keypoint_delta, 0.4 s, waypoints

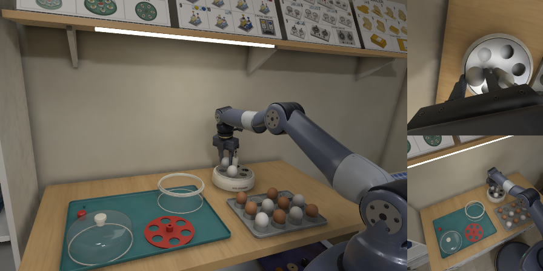R 134 449 1100, 13 98 17, 79 0 -62, 41. Base. Camera 540, 2 29 96, 100 -7 0

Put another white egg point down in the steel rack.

R500502500493500507509500494 B500500500
